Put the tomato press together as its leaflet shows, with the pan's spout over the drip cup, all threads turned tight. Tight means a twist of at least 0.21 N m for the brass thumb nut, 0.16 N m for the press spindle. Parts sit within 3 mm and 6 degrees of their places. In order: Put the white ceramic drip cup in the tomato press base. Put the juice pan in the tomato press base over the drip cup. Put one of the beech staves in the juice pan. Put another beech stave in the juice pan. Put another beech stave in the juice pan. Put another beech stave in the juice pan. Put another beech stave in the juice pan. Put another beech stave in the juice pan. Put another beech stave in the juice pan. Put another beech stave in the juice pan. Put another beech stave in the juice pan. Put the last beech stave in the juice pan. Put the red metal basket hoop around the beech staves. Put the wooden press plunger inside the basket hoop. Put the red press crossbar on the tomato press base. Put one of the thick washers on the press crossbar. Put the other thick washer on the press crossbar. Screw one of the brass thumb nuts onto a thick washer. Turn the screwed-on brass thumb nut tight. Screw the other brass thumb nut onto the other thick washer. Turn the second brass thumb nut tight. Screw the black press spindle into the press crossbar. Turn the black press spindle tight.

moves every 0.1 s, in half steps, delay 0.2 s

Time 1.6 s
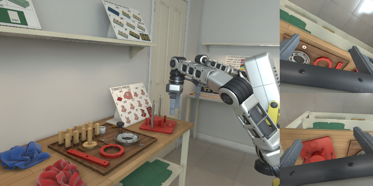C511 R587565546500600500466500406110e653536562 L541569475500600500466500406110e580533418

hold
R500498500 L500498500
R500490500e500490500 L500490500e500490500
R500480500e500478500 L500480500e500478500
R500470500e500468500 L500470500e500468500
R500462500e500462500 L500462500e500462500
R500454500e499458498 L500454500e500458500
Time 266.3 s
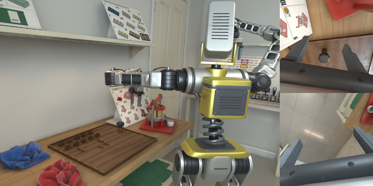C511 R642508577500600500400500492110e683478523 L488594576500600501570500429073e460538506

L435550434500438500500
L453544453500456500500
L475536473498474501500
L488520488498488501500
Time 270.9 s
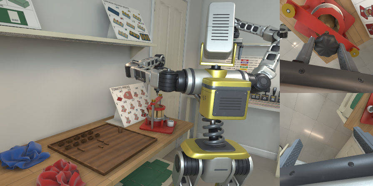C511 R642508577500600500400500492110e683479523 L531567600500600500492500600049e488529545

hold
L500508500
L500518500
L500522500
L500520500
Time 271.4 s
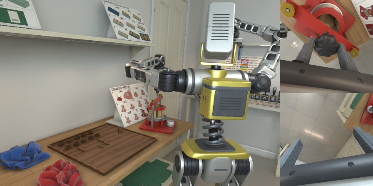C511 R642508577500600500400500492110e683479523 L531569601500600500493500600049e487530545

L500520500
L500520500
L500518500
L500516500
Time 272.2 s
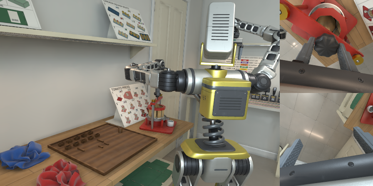C511 R642508577500600500400500492110e683479523 L531576601500600500493500600049e487533545

L500504500500572500500
L500504500500598500500
L500504500500610500500
L500504500500616500500
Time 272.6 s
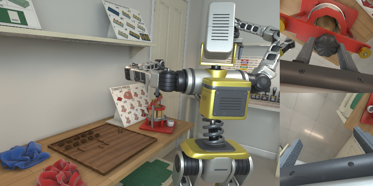C511 R642508577500600500400500492110e683479523 L531576601500600500547500588049e487533545

L500504500500618500500
L500504500500620500500
L500504500500620500500
L500504500500618500500
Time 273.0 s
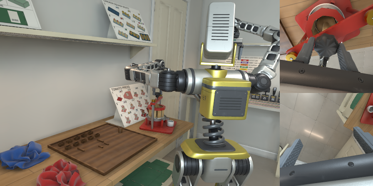C511 R642508577500600500400500492110e683479523 L531576601500600500596500529049e487533545

L500504500500618500500
L500504500500620500500e500492500
L500504500500620500500
L500504500500618500500
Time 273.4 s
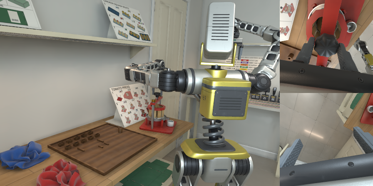C511 R642508577500600500400500492110e683479523 L531576601500600500582500443049e487533545

L500504500500618500500
L500504500500618500500
L500504500500618500500
L502504499500618500500
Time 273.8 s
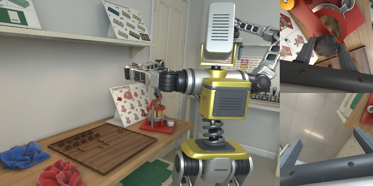C511 R642508577500600500400500492110e683479523 L531576601500600500508500400049e487533545

L502504499500620500500
L502504499500620500500
L502504499500618500500
L502504499500618500500
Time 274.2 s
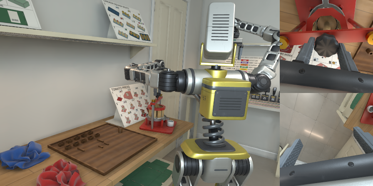C511 R642508577500600500400500492110e683479523 L531577601500600500427500432049e487533545

L502504499500620500500
L500504500500620500500
L500504500500610500500
L500504500501568502500
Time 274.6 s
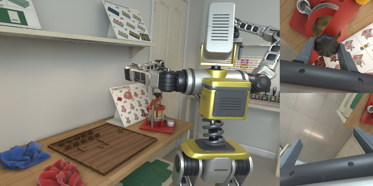C511 R642508577500600500400500492110e683479523 L531577601500600500401500515049e487534545

L500504500501524502500
hold
hold
L500500500500500500500
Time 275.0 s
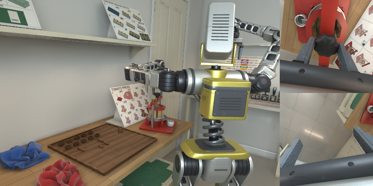C511 R642508577500600500400500492110e683479523 L531577601500600500410500544049e487534545

hold
hold
hold
L500500500500500500510
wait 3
L500500500500488500500
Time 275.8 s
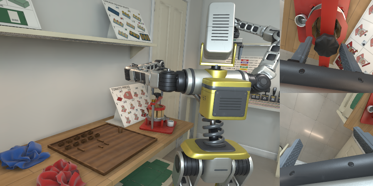C511 R642508577500600500400500492110e683479523 L531577601500600500410500544059e487534545

L500502500501458502500
L500504500501426502500
L500502500500404500500
L500500500499392498500
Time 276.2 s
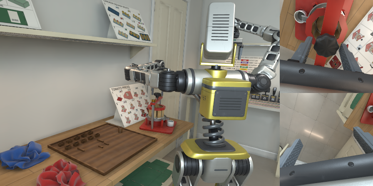C511 R642508577500600500400500492110e683479523 L531577601499600500401499514059e487534545

L500500500500386500500
L502500499500386500500
L502500499500386500500
L500500500500386500500
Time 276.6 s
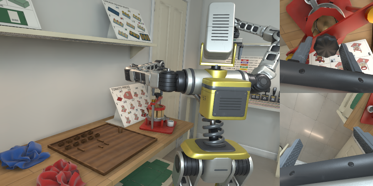C511 R642508577500600500400500492110e683479523 L531577601500600500423500436059e487534545

L500500500502386499500
L500500500502386499500
L500500500500386500500
L500500500500386500500
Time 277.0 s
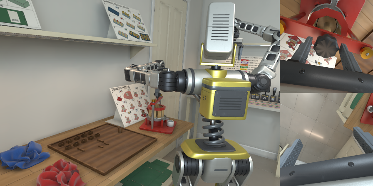C511 R642508577500600500400500492110e683479523 L531577601500600500500500400059e487535545

L500500500500388500500e499496498
L500500500500388500500
L498500501500386500500
L500500500500386500500
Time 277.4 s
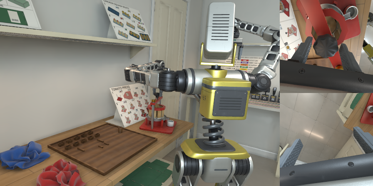C511 R642508577500600500400500492110e683479523 L531577601500600500582500443059e487534545

L500500500500386500500
L500500500500386500500
L500500500500386500500
L500500500500388500500
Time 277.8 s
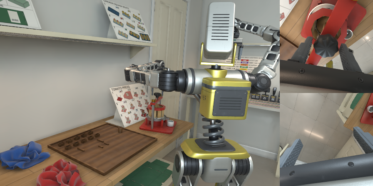C511 R642508577500600500400500492110e683479523 L531577601500600500596500526059e487535545

L500500500500388500500
L500500500500386500500e498496501
L500500500500386500500
L500500500500386500500
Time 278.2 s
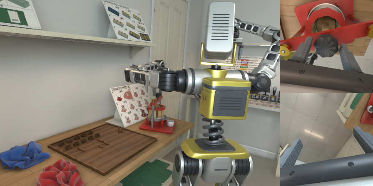C511 R642508577500600500400500492110e683479523 L531577601500600500543500590059e487535545

L500500500500386500500
L500500500500404500500
L500500500500450500500
L500500500500486500479
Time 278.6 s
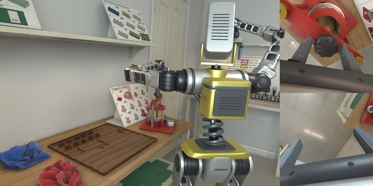C511 R642508577500600500400500492110e683479523 L531577601500600500474500596059e487535545

hold
hold
hold
L500500500500512500500
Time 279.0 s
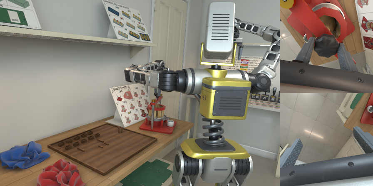C511 R642508577500600500400500492110e683479523 L531577601500600500468500595049e487535545

L500500500500544500500
L500502500500576500500
L500502500500598500500
L500502500500608500500
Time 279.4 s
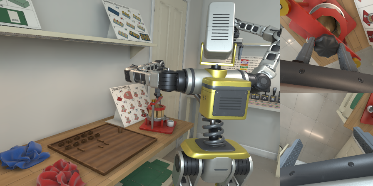C511 R642508577500600500400500492110e683479523 L531577601500600500499500600049e487535545

L500502500500612500500
L500502500500614500500
L500502500500614500500
L500502500500614500500
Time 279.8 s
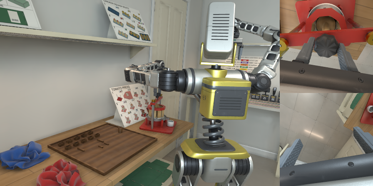C511 R642508577500600500400500492110e683479523 L531577601500600500574500568049e487535545

L500502500500614500500
L500502500500614500500
L500502500500614500500
L500502500500614500500
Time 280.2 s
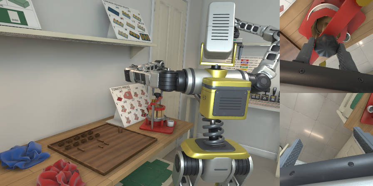C511 R642508577500600500400500492110e683479523 L531577601500600500599500488049e487535545

L500502500500614500500
L500502500500614500500
L500502500500614500500
L500502500500614500500
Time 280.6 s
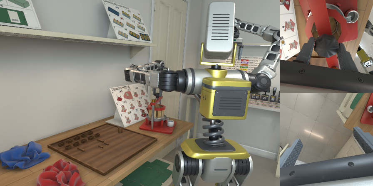C511 R642508577500600500400500492110e683479523 L531578601500600500555500416049e487535545

L500502500500614500500
L500502500500614500500e498494501
L500502500500614500500
L500502500500614500500
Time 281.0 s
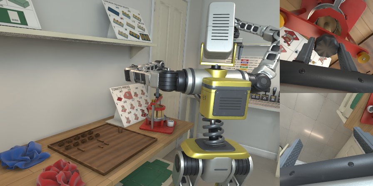C511 R642508577500600500400500492110e683479523 L531578601500600500461500408049e487535545

L500502500500614500500
L500502500500614500500
L500502500500614500500
L500502500500614500500
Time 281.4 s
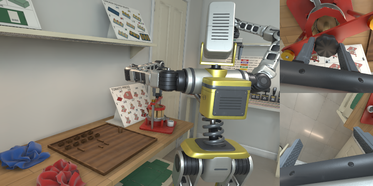C511 R642508577500600500400500492110e683479523 L531578601500600500409500460049e487534545

L500502500500614500500
L500502500500596500500
L500502500500552500500
hold
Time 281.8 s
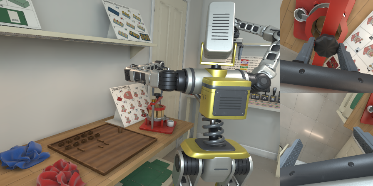C511 R642508577500600500400500492110e683479523 L531578601500600500410500543049e487534545

hold
L500502500500500500510
hold
L500500500500496500500
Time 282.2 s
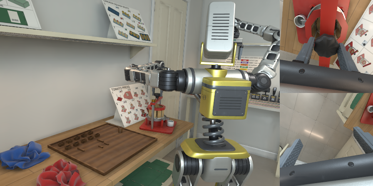C511 R642508577500600500400500492110e683479523 L531578601500600500411500545059e487535545

L500498500500472500500
L500498500500440500500
L500500500500412500500
L500500500500396500500
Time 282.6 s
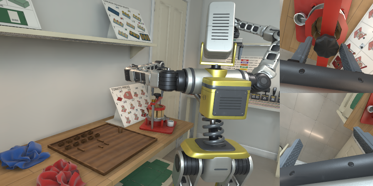C511 R642508577500600500400500492110e683479523 L531578601500600500403500524059e487535545

L500500500500388500500
L500500500500386500500
L500500500500386500500e497496499
L500500500502386499500
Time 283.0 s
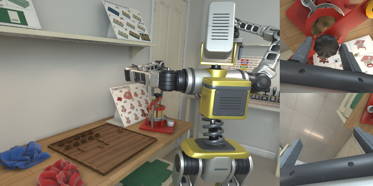C511 R642508577500600500400500492110e683479523 L531578601500600500423500436059e487535545

L500500500502386499500
L500500500500388500500
L500500500498388501500
L500500500500386500500
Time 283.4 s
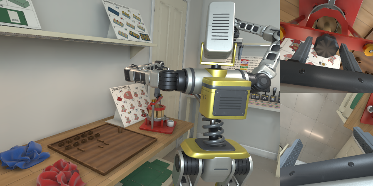C511 R642508577500600500400500492110e683479523 L531578601500600500498500400059e487535545

L500500500500386500500
L500500500500386500500
L500500500500386500500
L500500500500386500500e498496501
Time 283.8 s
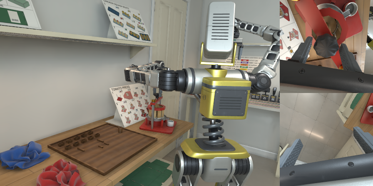C511 R642508577500600500400500492110e683479523 L531578601500600500568500427059e487535545

L500500500500386500500
L500500500501386502500
L500500500500388500500
L500500500500388500500
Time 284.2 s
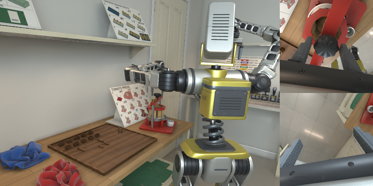C511 R642508577500600500400500492110e683479523 L531578601500600500600500505059e487535545

L500500500500386500500
L502500499500386500500
L500500500500386500500
L500500500500386500500
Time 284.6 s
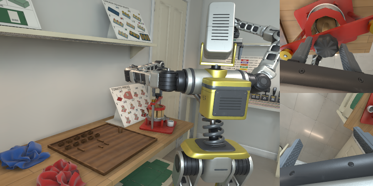C511 R642508577500600500400500492110e683479523 L531578601500600500553500585059e487536545

L500500500500386500500e497496499
L500500500500390500500
L500500500500426500500
L500500500500470500479
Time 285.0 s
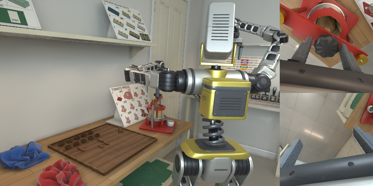C511 R642508577500600500400500492110e683479523 L531578601500600500481500598059e487535545

hold
hold
hold
L500500500500504500500
L500500500500528500500
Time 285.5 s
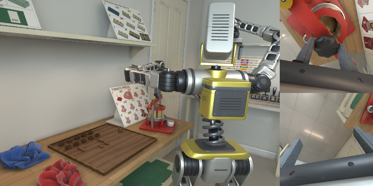C511 R642508577500600500400500492110e683479523 L531578601500600500468500595049e487535545

L500500500500560500500
L500500500500588500500
L500502500500604500500
L500502500500612500500
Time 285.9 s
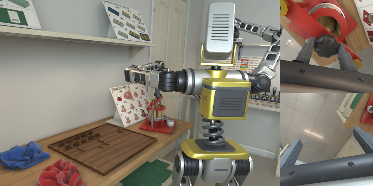C511 R642508577500600500400500492110e683479523 L531578601500600500499500600049e487535545

L500502500500614500500
L500502500500612500500
L500502500500612500500
L500502500500614500500
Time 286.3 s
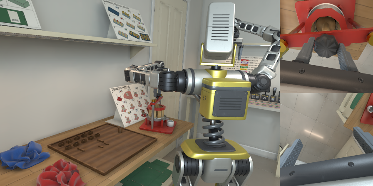C511 R642508577500600500400500492110e683479523 L531578601500600500581500559049e487536545

L500502500500614500500
L500502500501614502500
L500502500501614502500
L500502500500614500500
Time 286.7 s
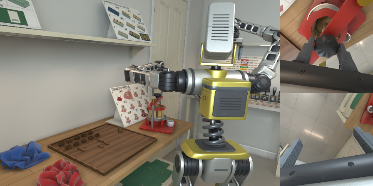C511 R642508577500600500400500492110e683479523 L531578601500600500599500488049e487536545

L500502500500614500500
L500502500501614502500
L500502500500614500500
L500502500500614500500
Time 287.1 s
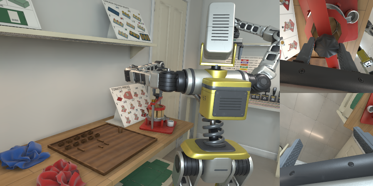C511 R642508577500600500400500492110e683479523 L531579601500600500555500416049e487536545

L500502500500614500500
L500502500500614500500e497494499
L500502500500612500500
L500502500500612500500
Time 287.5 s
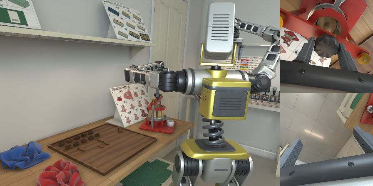C511 R642508577500600500400500492110e683479523 L531579601500600500472500404049e487535545

L500502500500614500500
L500502500500614500500
L500502500500614500500
L500502500500614500500
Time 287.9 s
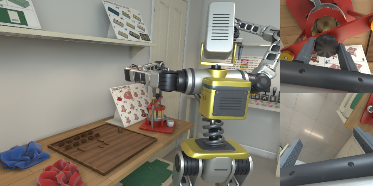C511 R642508577500600500400500492110e683479523 L531579601500600500405500469049e487535545

L500502500500610500500
L500502500500574500500
L500502500500530500500
hold
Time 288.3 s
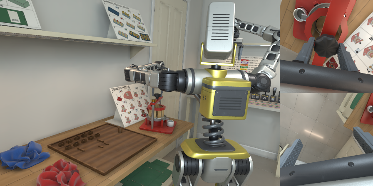C511 R642508577500600500400500492110e683479523 L531579601500600500408500538049e487535545

hold
L500500500500500500510
hold
hold
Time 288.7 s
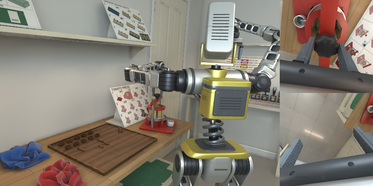C511 R642508577500600500400500492110e683479523 L531579601500600500410500544049e487535545

L500500500
L500500500500496500500
L500500500500472500500
L500500500500438500500
